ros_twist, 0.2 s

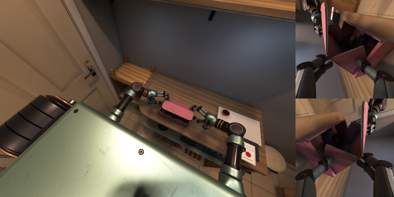R 507 -104 141, 28 85 -44, 24 38 89, 59, tips 0 -39 146, 12 37 147, -12 37 147. L 504 103 141, 31 -84 -45, -25 38 -89, 58, tips 0 38 146, 12 -37 147, -12 -37 146. Base. Camera 114 33 765, 47 25 -85, 48 -88 0

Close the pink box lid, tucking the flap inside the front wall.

right_twist: {linear: {x: -0.022, y: -0.048, z: 0.085}, angular: {x: 0.00, y: 0.13, z: -0.02}}
right_gripper: {position: 0.056}
right_thumb: {thumb_x: 0.000, thumb_y: 0.000, thumb_z: 0.000}
right_index: {index_x: 0.000, index_y: 0.000, index_z: 0.000}
right_middle: {middle_x: 0.000, middle_y: 0.000, middle_z: 0.000}
left_twist: {linear: {x: 0.000, y: 0.000, z: 0.000}, angular: {x: 0.00, y: 0.00, z: 0.00}}
left_gripper: {position: 0.057}
left_thumb: {thumb_x: 0.000, thumb_y: 0.000, thumb_z: 0.000}
left_index: {index_x: 0.000, index_y: 0.000, index_z: 0.000}
left_middle: {middle_x: 0.000, middle_y: 0.000, middle_z: 0.000}
cmd_vel: {linear: {x: 0.000, y: 0.000}, angular: {z: 0.00}}
